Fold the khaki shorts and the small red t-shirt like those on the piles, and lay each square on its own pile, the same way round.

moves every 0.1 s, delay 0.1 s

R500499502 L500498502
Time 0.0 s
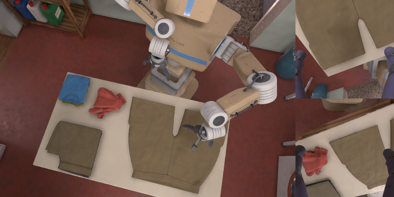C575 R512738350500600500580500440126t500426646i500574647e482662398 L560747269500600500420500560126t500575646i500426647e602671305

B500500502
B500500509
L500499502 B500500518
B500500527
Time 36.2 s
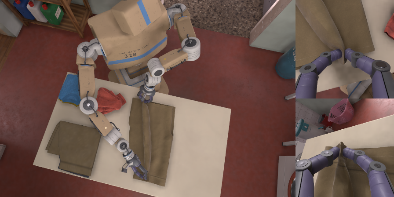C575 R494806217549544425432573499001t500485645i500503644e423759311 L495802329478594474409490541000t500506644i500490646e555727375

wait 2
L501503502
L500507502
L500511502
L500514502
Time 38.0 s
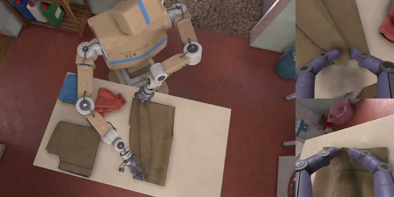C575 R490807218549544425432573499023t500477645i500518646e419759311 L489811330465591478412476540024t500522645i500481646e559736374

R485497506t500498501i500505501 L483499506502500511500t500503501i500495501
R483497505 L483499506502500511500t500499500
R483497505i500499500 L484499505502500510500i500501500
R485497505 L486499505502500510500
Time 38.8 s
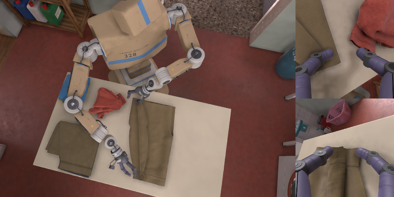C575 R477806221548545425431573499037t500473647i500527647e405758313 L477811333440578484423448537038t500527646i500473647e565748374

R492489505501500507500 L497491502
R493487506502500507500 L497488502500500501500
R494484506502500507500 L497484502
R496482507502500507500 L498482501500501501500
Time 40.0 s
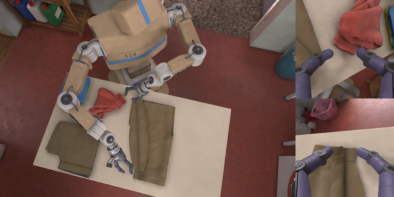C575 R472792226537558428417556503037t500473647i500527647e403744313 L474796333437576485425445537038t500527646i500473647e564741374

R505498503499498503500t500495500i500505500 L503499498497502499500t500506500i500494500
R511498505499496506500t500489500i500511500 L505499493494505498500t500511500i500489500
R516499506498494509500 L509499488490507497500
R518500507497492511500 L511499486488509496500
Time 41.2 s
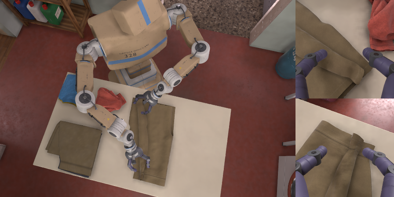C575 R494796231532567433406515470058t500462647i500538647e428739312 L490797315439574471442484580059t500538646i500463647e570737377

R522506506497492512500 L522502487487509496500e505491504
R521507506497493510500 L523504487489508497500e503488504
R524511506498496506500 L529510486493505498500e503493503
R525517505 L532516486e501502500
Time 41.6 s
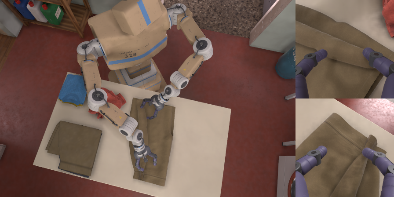C575 R504800233529569434408500460058t500462647i500538647e442741315 L501800308439572467452500588059t500538646i500463647e572732379

R521523505 L527523488e499511497
R514527504 L519527492e498518495
R506525503 L509526497e497518495
R500520503 L501521501e494514495
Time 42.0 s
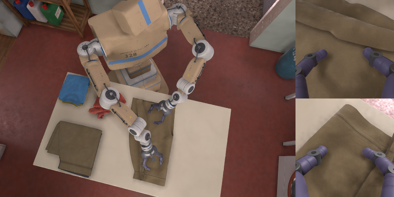C575 R511810233529570434408500460059t500462647i500538647e451748318 L509810304439572467452500588059t500538646i500463647e572736378

R497510503 L498511502e496509497
R497502503
hold
hold
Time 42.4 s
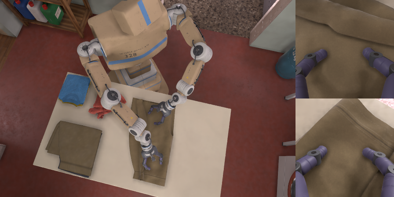C575 R511815233529569434408500460059t500462647i500538647e453752319 L509815304439572467452500588059t500538646i500463647e571739377

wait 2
R497499504
R496499504
hold
R498498503
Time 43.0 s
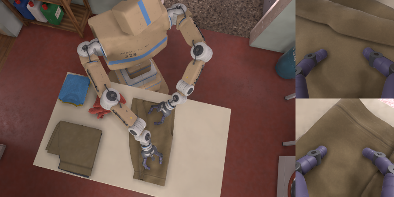C575 R510815233529569434408500460059t500462647i500538647e451751318 L509815304439572467452500588059t500538646i500463647e571739377

hold
hold
R492498503 L494499503
R485498504 L487499504500501500500
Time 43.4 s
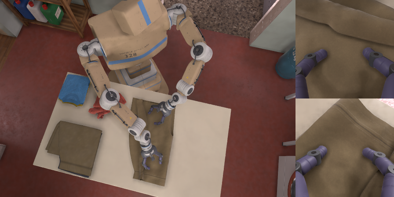C575 R509815234529569434408500460059t500462647i500538647e449751317 L508815304439572467452500588059t500538646i500463647e571739377

R479498504 L480498505
R475498504 L477498506500501500500
R474498504 L476499506500501501500
R475498504 L477499506499502501500
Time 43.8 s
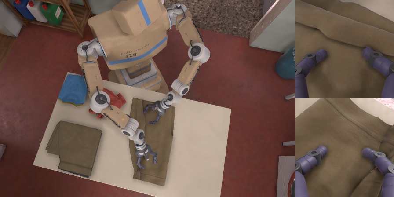C575 R499815235529569434408500460059t500462647i500538647e436747312 L499815306438572468453499588059t500538646i500463647e567739375

R477499504 L479499506
R477498504 L480498506500501500500
R479498503 L481498506500501500500
R480498503 L482498505499501501500
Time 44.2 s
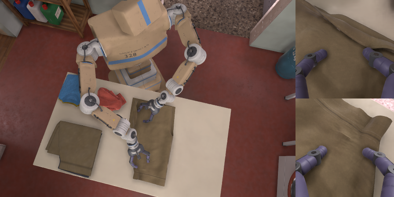C575 R490815236529569434408500460059t500462647i500538647e428746311 L491815308437571469455500589059t500538646i500463647e563739374

R481498503 L483499505500501501500
R482498503 L484499506500502501500
R482498503 L484498505
R484498503 L485498505499501500500
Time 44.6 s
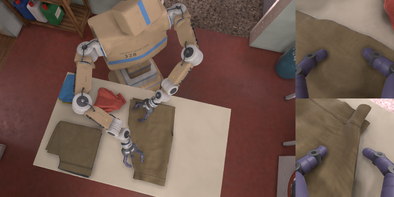C575 R482815237529569434408500460059t500462647i500538647e419745311 L483815309436571470457500590059t500538646i500463647e559739373

R484498503 L486499505500501500500
R485498503 L488498505500501501500
R486498503 L489498504499502501500
R487498504 L490498504
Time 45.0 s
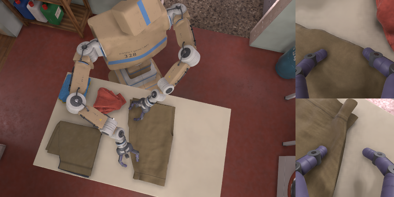C575 R474815237529569434408500460059t500462647i500538647e410744311 L477815311435570471459500591059t500538646i500463647e555740373

R488498504 L492499504500501500500
R489498503 L492499503500501500500
R490498503 L493498503
R490498503 L495498503500501501500
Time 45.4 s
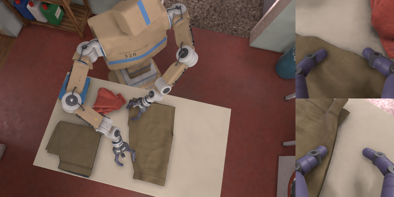C575 R470815238529569434408500460059t500462647i500538647e406744312 L473815312435570472460500592059t500538646i500463647e553740372

R492496503 L496497503500502501500
R493495503 L497496503
R493490503 L497490503
R493485503 L498485504
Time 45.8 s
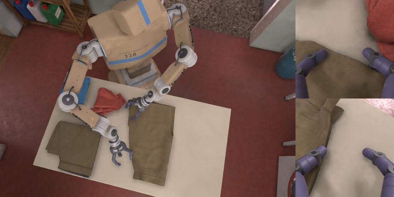C575 R466813239529569434408500460059t500462647i500538647e401743313 L471813313433570473462499592059t500538646i500463647e552740372

R495480503 L499481505
R496479503 L500479505
R497480502 L500481505
R498485502 L500485504
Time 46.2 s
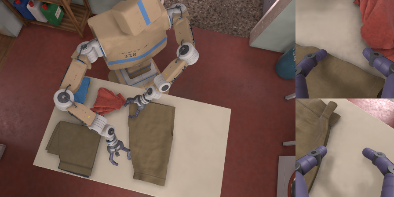C575 R464806240529569434408500460059t500462647i500538647e399740314 L471806314434570473461500592059t500538646i500463647e553735373

R499491501 L501491502
hold
hold
R501498502 L500499502
hold
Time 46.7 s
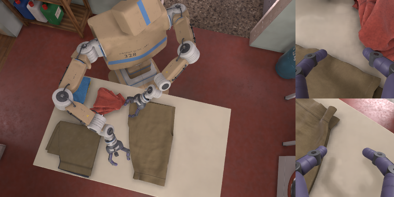C575 R464803240529569434408500460059t500462647i500538647e398738315 L471803314433570473462499592059t500538646i500463647e553733374

hold
R501498501
R502498500
hold
hold
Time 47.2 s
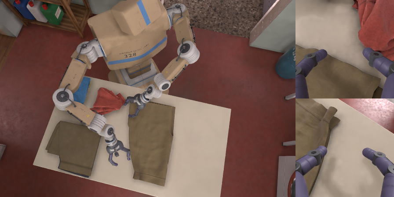C575 R464803239529569434408500460059t500462647i500538647e399738314 L471804314433570473462499592059t500538646i500463647e553733374

R501498502
hold
R501497502t500501500i500499500 L502498502500499500500t500499500i500501500
R501496504502501499500t500508498i500489498 L506496502502497500500t500492499i500512498
R502494507503503498500t500501500i500499500 L512494503504494501500t500499500i500502500
R503492510504504497500t500510498i500486498 L518493503506490501500t500489498i500515497
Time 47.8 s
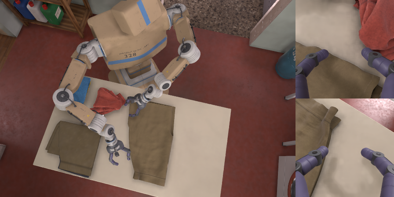C575 R464802241529571435408503462048t500467646i500532646e399737314 L473803315434570472457496590048t500534645i500469646e556732374

R504491511505505496500t500498501i500502501 L521492504508488501500t500501501i500497501
R504491512506505496500t500498500 L522492504509487502500
R504492512506505497500 L522492503509487502500t500505501
R505492512506506496500i500503500 L522491503509487502500
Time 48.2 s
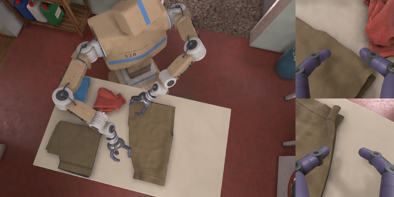C575 R466799245528574439405511470050t500466646i500533647e400735315 L483800315439572469441484579050t500534646i500467647e563728377

R505492512506506496500e506493500 L521492504509488501500
R505492513506505496500e506492500 L521492505509488501500
R505492513506505496500 L521492504509487501500
R506493512506505496500 L521493504509487502500
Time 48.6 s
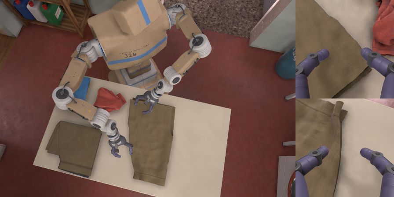C575 R468797249528577443404518478052t500465646i500534647e401733315 L491797316443575468429474566052t500535646i500466647e567726379

R507493512506505496500 L521493504509488502500
R506493512506506496500 L521493504509488501500
R506493513506506496500 L521493504509487501500
R507493513506505496500 L520494504509487501500
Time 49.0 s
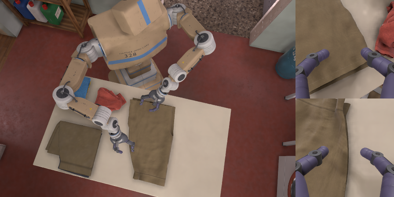C575 R471795254529580447404526488052t500465646i500534647e402731315 L500795317447578467419465547052t500535646i500466647e572723381

R507494513506505496500 L520494504509487502500
R507494512506505496500 L519494504508487502500
R508494512506505496500 L519494504509487501500
R507495513506505496500 L519495504509487501500
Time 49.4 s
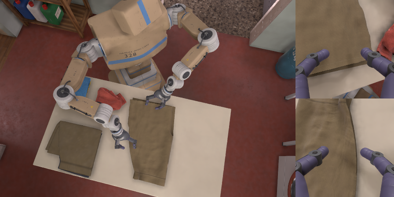C575 R474793260530583453406534499052t500465646i500534647e404729315 L510793318452582468412458523052t500535646i500466647e577721385

R507495513506505496500 L519495504509487501500
R508495513506505496500 L518496505509488502500
R508495512506506496500 L518496504509488502500
R508496513506506496500 L518496504509487501500
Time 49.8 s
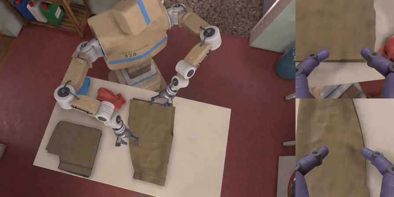C575 R477792264532585457408539508052t500465646i500534647e405729315 L517792319455585471411454502052t500535646i500466647e579720386

R507497513506505496500 L518496504508487501500
R507497513506505496500 L517497505509487501500
R508497513506505496500 L517498504509487501500
R509498513506505496500 L517498504509487502500
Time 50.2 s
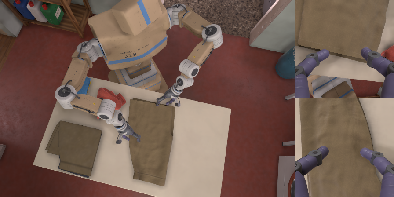C575 R481791270534586463413544521052t500465646i500534647e407729315 L525791320460588474414454476052t500535646i500466647e581719388

R509498513506505497500 L517498504508487502500
R509498513507506498500 L516499505507486501500
R509498513507506500500 L516499505506486500500
R509499514507506500500e516492501 L516499505505486500500
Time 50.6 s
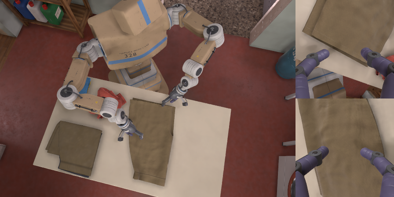C575 R485791275534589468416544533052t500465646i500534647e411728314 L533791322463590476423456454052t500535646i500466647e583719389

R509498513507507500500e515491502 L515498505505485500500
R510498513507507500500e517492502 L515498505505485500500
R510499513507506500500e517492502 L515499505505486500500
R511498513506506500500e517491503 L515499505505486500500
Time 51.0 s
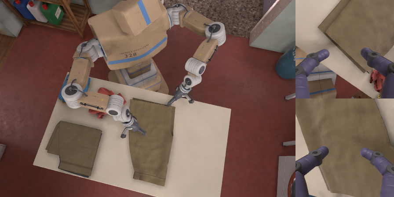C575 R489791280531592475420540545052t500465646i500534647e417724315 L540791323469592475435460435052t500535646i500466647e585719391

R511499513506506501500 L514499505505485500500
R511499513507506500500 L514499505506485500500
R511499513507506500500 L514500504506486500500
R511500513507506500500e518496503 L514500504505486500500
